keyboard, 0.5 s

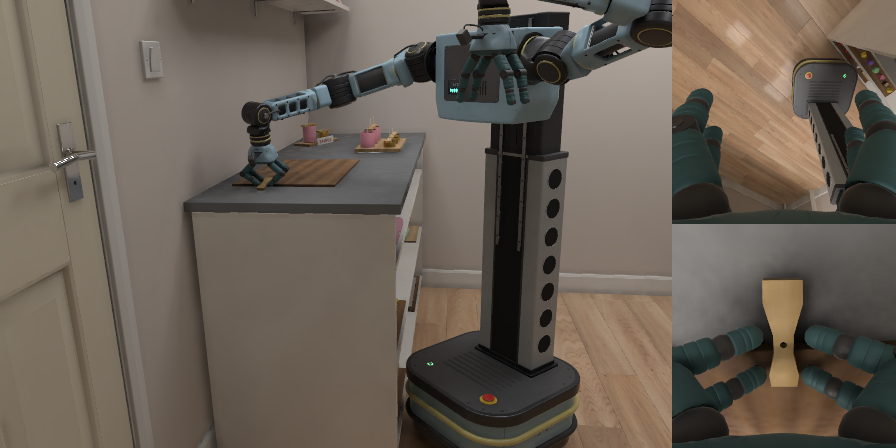R -221 350 1687, 4 99 16, -97 0 23, 28, tips 19 -22 109, 19 22 109, -19 22 109, -19 -22 109. L 304 76 1157, 0 100 0, -54 0 84, 112, tips 19 66 131, 19 -66 131, -19 -66 131, -19 66 131. Base. Camera 1171, -1 27 96, 100 4 0

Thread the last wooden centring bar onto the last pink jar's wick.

R> d1 f2 w2 x6 thumb 0 5 0 index 0 -5 0 middle 0 -5 0 ring 0 5 0
